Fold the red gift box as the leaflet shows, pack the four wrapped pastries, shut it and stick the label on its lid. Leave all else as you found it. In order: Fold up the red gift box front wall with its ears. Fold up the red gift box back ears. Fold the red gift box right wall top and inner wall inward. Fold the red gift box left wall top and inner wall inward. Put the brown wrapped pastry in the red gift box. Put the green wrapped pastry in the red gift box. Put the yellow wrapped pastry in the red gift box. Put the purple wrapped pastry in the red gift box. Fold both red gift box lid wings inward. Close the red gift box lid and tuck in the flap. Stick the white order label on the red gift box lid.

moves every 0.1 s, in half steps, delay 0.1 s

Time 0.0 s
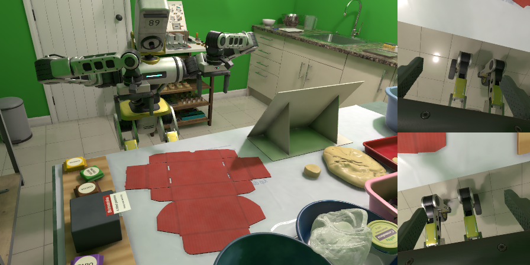C529 R444618491500600500410500457110e373576490 L517606527500600500409500458110e557564586

hold
R500496500 L500496500
R500488500e500488500 L500488500e500488500
R500476500e500476500 L500476500e500476500
R500466500e500466500 L500466500e500466500
R500458500e500460500 L500458500e500460500
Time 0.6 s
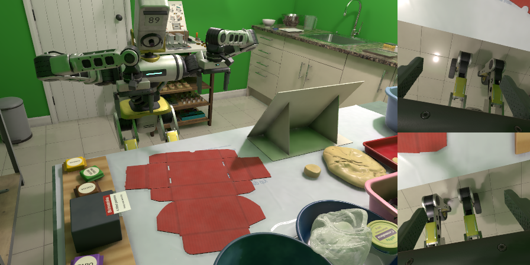C529 R444613491500600500410500457110e373571490 L517601527500600500409500458110e557560586

R500448500e502454500 L500448500e498454500
R500450500e500454500 L500450500e498456500
R500456500e500458500 L500458500e500458500
R500460500e500460500 L500462500e500460500
R500464500e500462500 L500462500e500462500
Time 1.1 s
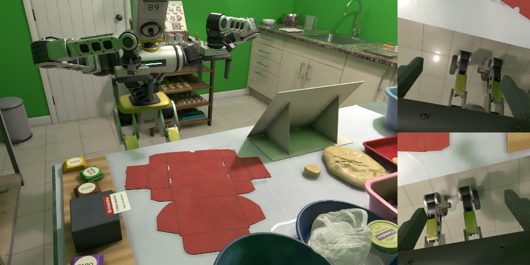C529 R444600491500600500410500457110e373559490 L517588527500600500409500458110e557548586

R500462500e500462500 L500460500e500462500
R500462500e500462500 L500462500e500462500
R500464500e500462500 L500464500e500462500
R500462500e500462500 L500462500e500462500
R500462500e500462500 L500464500e500462500
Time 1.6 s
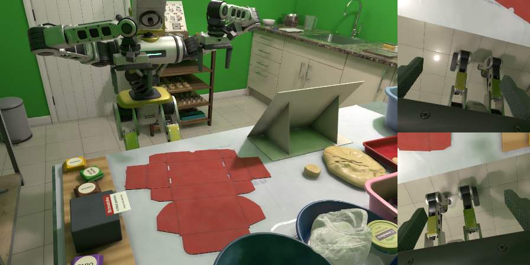C529 R444590491500600500410500457110e373548490 L517578527500600500409500458110e557537586

R500462500e500462500 L500464500e500462500
R500464500e500462500 L500462500e500462500
R500462500e500462500 L500460500e500462500
R500464500e500462500 L500464500e500462500
R500464500e500462500 L500464500e500462500
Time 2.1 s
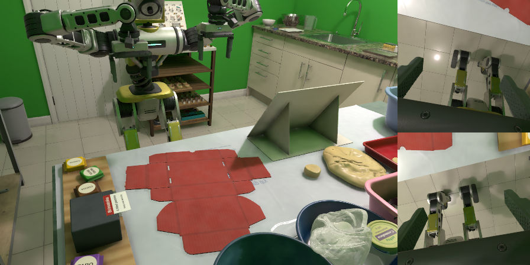C529 R444579491500600500410500457110e373538490 L517567527500600500409500458110e557527586

R500462500e500462500 L500462500e500462500
R500464500e500464500 L500464500e502464500
R500474500e498466498 L500474500e504466500
R500488500 L500488500e502478500
hold
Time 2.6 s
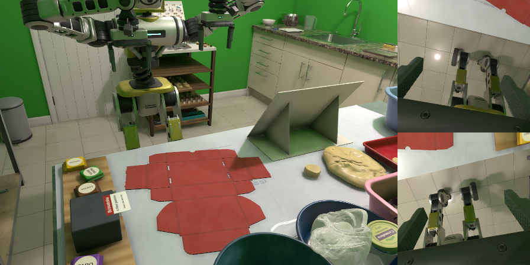C529 R444572491500600500410500457110e373530490 L517560527500600500409500457110e557519586

hold
hold
hold
R500498500 L500498500
B501500496
B505500485
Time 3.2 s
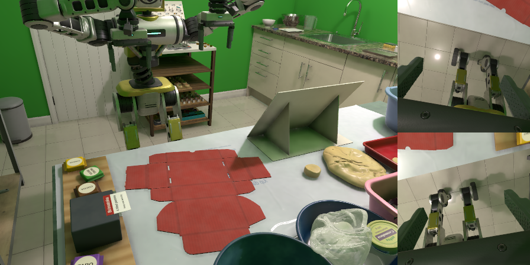C529 R444572491500600500410500457110e373529490 L517560527500600500409500458110e557518586

B511500470
B517499455
L500500496 B521499443
R498500498 L498500496 B523499435
B524499432
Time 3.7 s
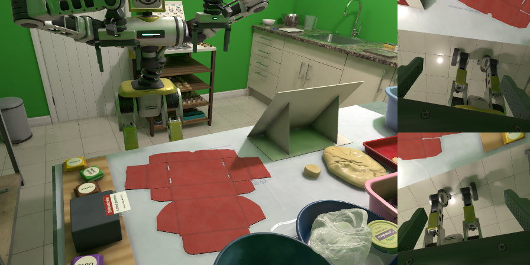C529 R431572484500600500404500472110e358529495 L509560508500600500404500472110e557518555

R498500500 B523498432
B522498437
B519499446
B515500458
B510500472
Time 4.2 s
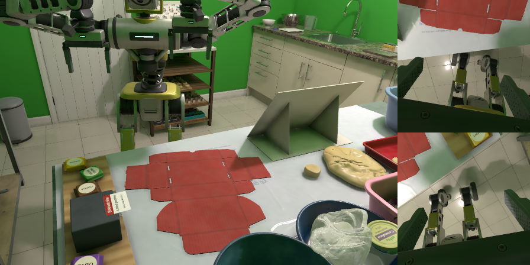C529 R411572477500600500400500494110e344529503 L492560485500600500400500494110e551518524

R502498502 B504500488
L502500504 B503500505
B507500522
R504500498 L504500500 B513500538
B518500551
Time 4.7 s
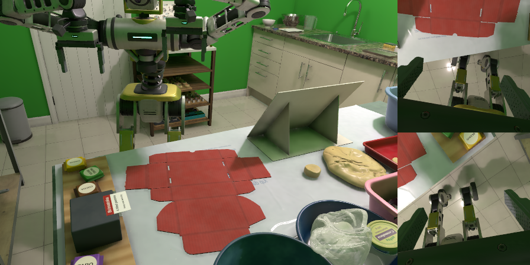C529 R409571475500600500400500496110e343529501 L491559480500600500400500496110e551518518

B522501560
R502500500 L502500500 B524502566
B525502568
B524501566
B521501560
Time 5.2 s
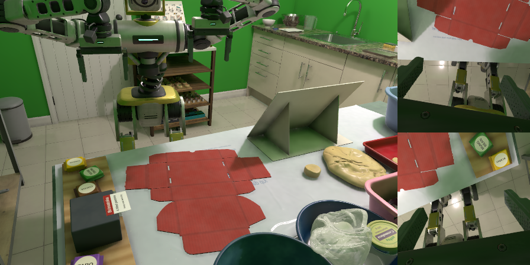C529 R437572456500600500404500471110e369529462 L514560482500600500404500471110e563518536

B517501549
B512501535
B507500520
L496498500
R496498500
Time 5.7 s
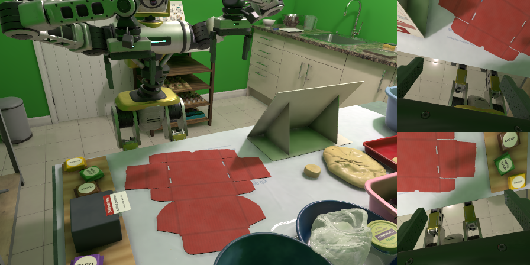C529 R454572449500600500409500457110e382529448 L527560485500600500409500458110e567518544

hold
hold
hold
hold
hold
R506530510502518500488 L504506452498500500500
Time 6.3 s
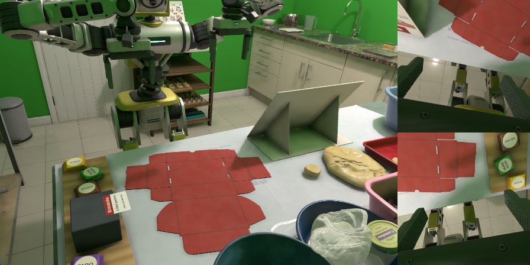C529 R453571449500600500409500458110e382529448 L526560485500600500409500458110e567518544

R511562520502538498476 L506514404496502498500
R513574519502544498500 L505520384e465500421
R513572521502544498487 L505524388496502498491e461504424
R515570523502544498500 L508538396494502498500e465516427
R515570523504544498488 L508556404494502498486e471528433
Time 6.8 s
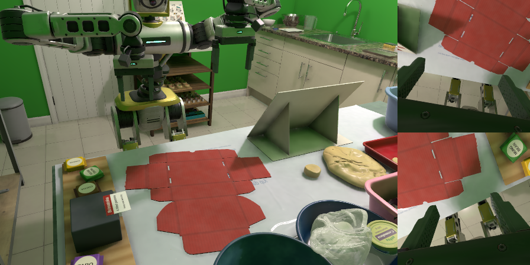C529 R456586453501600501401502487073e383533446 L527563463501600498409500459101e560518528

R513570521504544498500 L505578420e480538445
R513572521502544498488 L504594440496502498482e488542458
R515570523502544498500 L504606458e497548470
R515570523502544498488 L503610470496500500483e499550472
R513570521502544500500 L501612476e499550476
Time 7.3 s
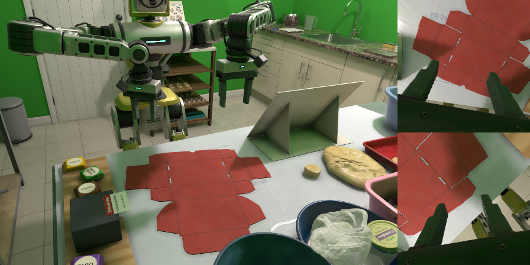C529 R460606459504600503404503529049e388540443 L529585444502600495408500460069e555529513

R513570521504544498487 L501612478498502500483
R513570521504546498500 L503612476498502498500
R513570521502546498488 L503612476498500498482
R515570521502544498500 L501610478496500500500
R515570521502544498488e532538495 L501610478496502500483
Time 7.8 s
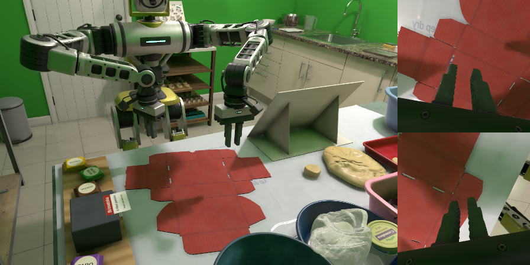C529 R464627466506600503428502569012e396552441 L529619436502600493408500461017e552548505

R513572521502544498500 L503610476
R513570519502542498500 L501606478
R508564512502526498500 L500586488498500498500
R502556504500508500500 L500564496
R500540500 L500540500
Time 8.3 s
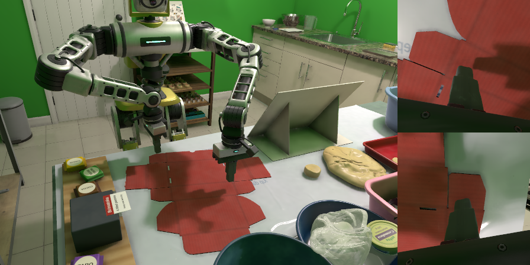C529 R467644471508600503453501588000e402562441 L530644432502600492408499462000e546562500

R500526500 L502526500
R500518500 L500518500
R500516500 L500518500
R500518500 L500520500
hold
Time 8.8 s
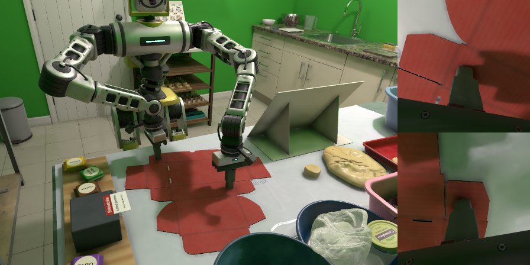C529 R467650471508600502454502589000e403566441 L530650432503600491408499462000e544566500

hold
R491518474502496500500 L504518498502494500500
R484516447502490500500 L510518496500490500500
R477516423500488500500 L514518493500488500500
R479518423500488500500 L514518493502488500500
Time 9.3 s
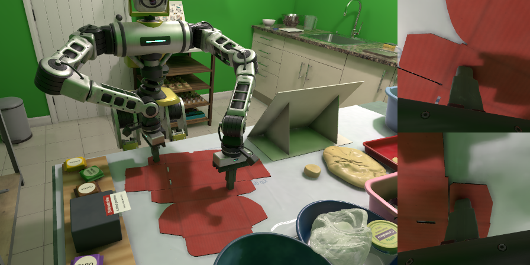C529 R465650463509600504448501586000e398564441 L531650431503600491410499456000e543567499

R481518425498488502500 L514518495502488500500
R483518427498490502500e486492501 L514518495500488500500
R488518450498494500500
R493516476
hold
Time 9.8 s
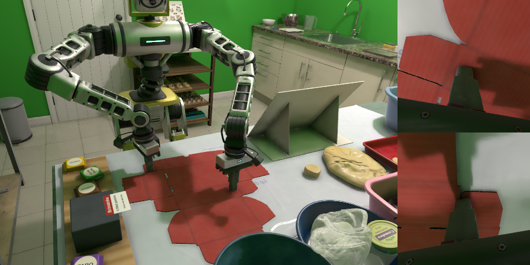C529 R462650451509599505442502581000e394561441 L533650429503600491414498450000e542567499

hold
R491516468 L506518504
R486516451498502502500 L506518506502502498500
R488518460 L506518508
R491518480498502502500
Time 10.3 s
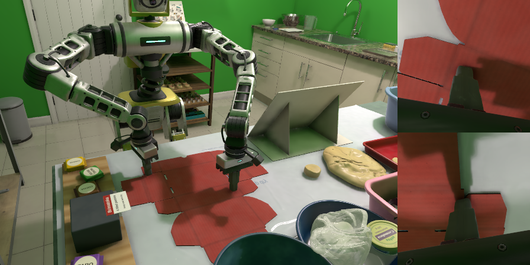C529 R461650445509599504442502582000e393561441 L533650430504600491413499450000e543567499

hold
R494516490
R494512492498500502510 L502514506504500500500
R502484498498502504508 L496492508504502504500
R517456513498506504519 L484470511504508510500
R546454538496510502500 L459464514505518522500
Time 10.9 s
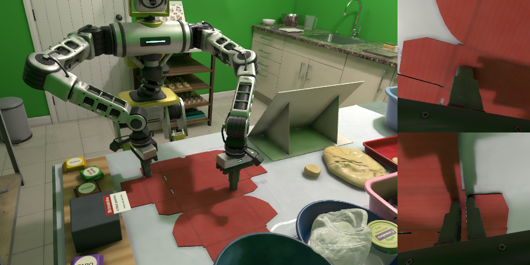C529 R461650445508600504443501582006e393561441 L533650430502600492413498451000e544566500

R564480557494514502535 L435480523507526532500
R575498563494516504500e592500498 L425498525510528538500
R577498563494516504521 L429502523510528538500
R577498563492516504500 L451510516507520526500
R571502561494514504500 L474522509504510512500
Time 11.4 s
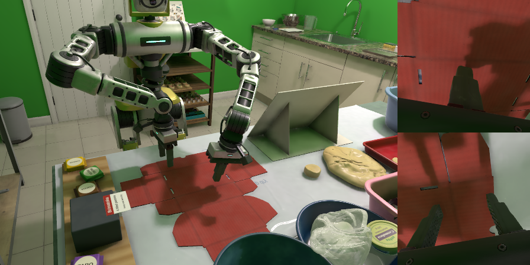C529 R480643461504600497455504589070e418559442 L515645436471596502408473472000e545570501

R542508538496508502500 L490524504
R513512513 L498522502500500502500
R500510500 L500518498
L500516498
hold
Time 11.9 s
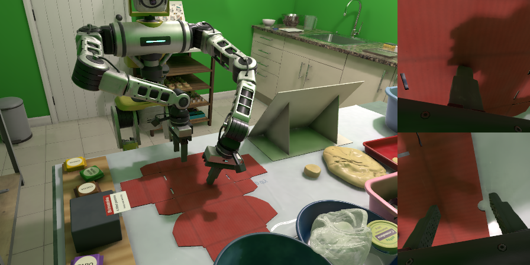C529 R487645468502600494460506591070e426561444 L513650437468595504408470474000e543573501

hold
hold
R500502498
R500502496
hold
hold
R500502498
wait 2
R502516498 L498520502
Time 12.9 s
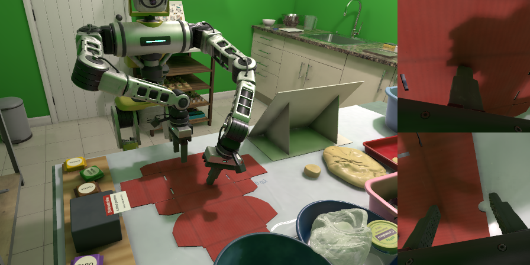C529 R487645467503600494460506591070e425562444 L513650437468595504408470474000e543573501

R502530496502502500500 L498528504
R502530496
R502522492 L498528506
R507512482 L496528508
R513504473 L495528512
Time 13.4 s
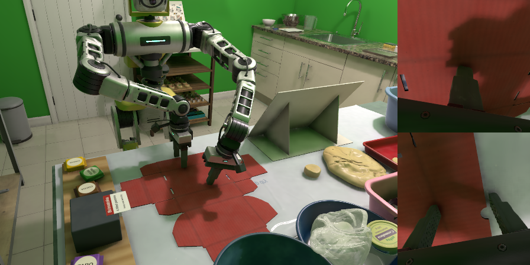C529 R487651466502600495461505592071e426565445 L513650437468595503408470474000e543573501

R511504476498500500500
R509500480
R509490480 L495528512506500500500
R509480480
R511470480
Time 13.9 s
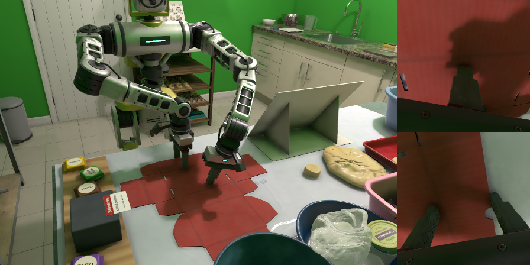C529 R488650465501600497460504592073e426565445 L513650437468595501408470474000e544573502

R513466477
R515466473
R511472476
R496498494492502494500 L496528510
R476524511488502493500 L496526508
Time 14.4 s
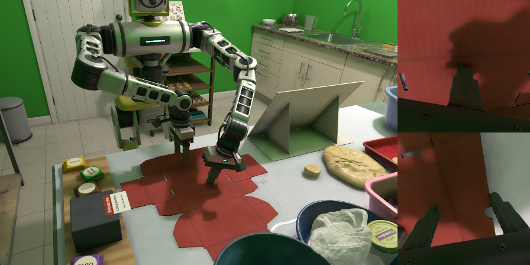C529 R489643463501600496459504591072e425561444 L513650437469595501408470474000e544573502

R464536507488502495500
R466534497490500496500e484508497
R483520483494500496500e486502497
R503506476496500496500e496496498 L496526510e494506498
R507496482494500498500
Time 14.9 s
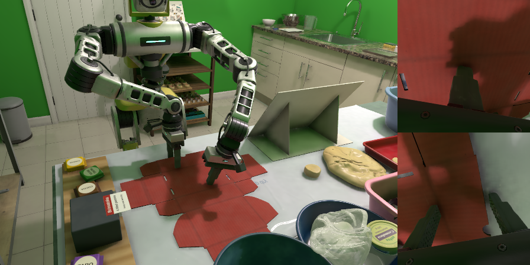C529 R482650463506599487461514591070e421563443 L513650437468595502408470474000e544573501

R504492488492500496497
R504480488488502495500
R505470486486502495500
R507462484488500495495
R509460478490500492491
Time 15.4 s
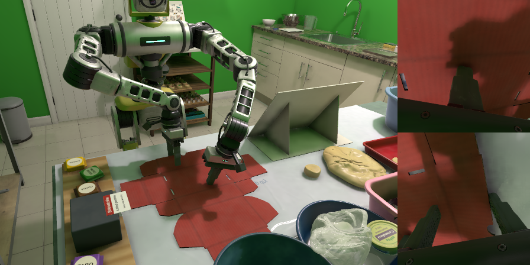C529 R483646462509598480461522590069e421560442 L513650437468595502408470473000e544572501

R515462467494500492500 L496524508
R518468459496500492493 L496522506
R520476455496498490500 L498520506
R520486451496498490494
R522496449496498488500
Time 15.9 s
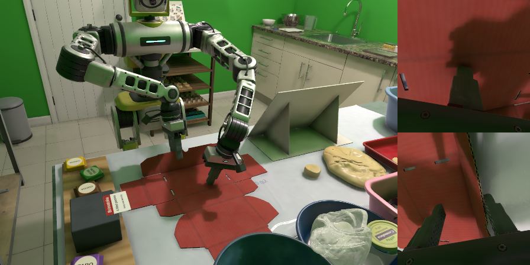C529 R486637455516596476462529588056e417554441 L513650436468595503408470473000e543572501

R522506449495496484494
R518518455493496482500 L498518506
R516528459489496482495 L498518504
R513536467485498487500 L498516504
R509540476488500493500e504524502
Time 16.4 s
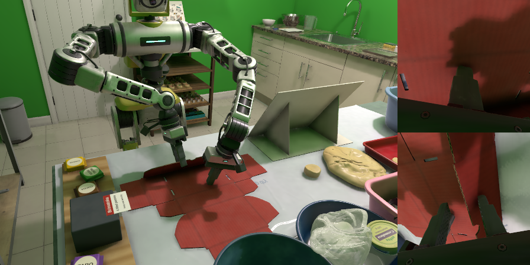C529 R491639444530591472463538585040e412558441 L513650436468595503408470473000e543572501

R505544484492500496500
R505550484
R503550486
hold
hold
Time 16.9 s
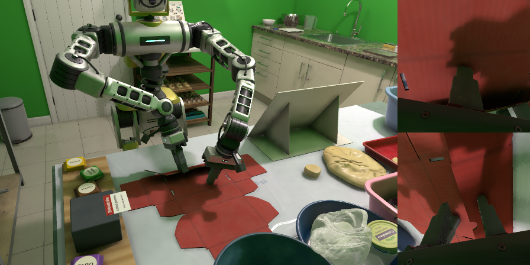C529 R492642441534588466465545582039e412560441 L513650436469595502408470474000e543572501

hold
hold
R502544492
R500542494
R500538496
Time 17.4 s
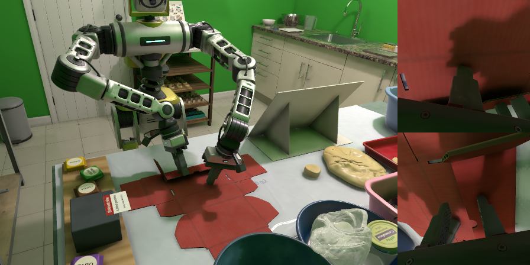C529 R492644440534588466465545582038e413562441 L513650436468595503408470473000e543572501

hold
hold
R491498514504502504500
R479462531508502508500
R464440548508504512500e484450495
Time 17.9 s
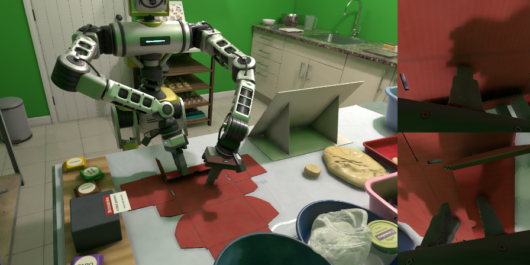C529 R492643441533589467464544582040e413561441 L513650436468595503408470473000e543572501

R446438554503506514493e484448497 Le494508498
R430460557496506512500e480466499
R418482557492504508490e474484499
R412496558490504506500
R414506556488504506494
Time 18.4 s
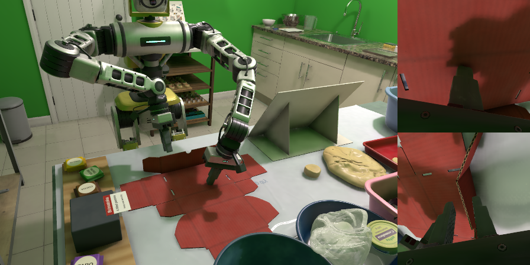C529 R473631458522591465464541584026e405552440 L513650436468595503408470473000e543572501

R430528543488504504500
R449552526490504502500
R478574499
R499580476e504540504
R500552462502500502500
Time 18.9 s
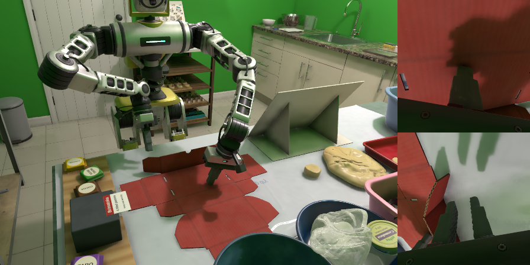C529 R460641465519588457465547581020e405561441 L513650436468595503408470473000e543572501

R490518454504500502500
R484504451506500502500e450484500
R488502448506500504515e450492502
R508502444516500509500e476484501
R530500441526500511517e506468498
